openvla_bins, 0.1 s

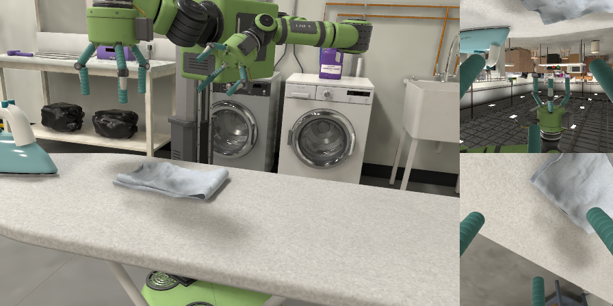R -197 -99 660, -4 95 32, 57 -24 78, 101. L -51 -165 874, -60 68 -43, 80 54 -26, 102. Camera 1177, 4 -95 -31

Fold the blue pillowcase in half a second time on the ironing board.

done
